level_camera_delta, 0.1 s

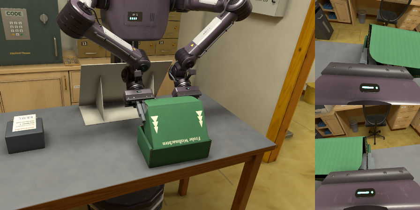R -8 451 785, 33 50 -80, -93 1 -38, 3. L 187 456 866, 33 52 -79, -92 -1 -39, 2. Base. Camera 593, 4 44 90, 100 -8 0

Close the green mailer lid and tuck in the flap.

R499508501505498504499 L501502499503502499499 B500500500
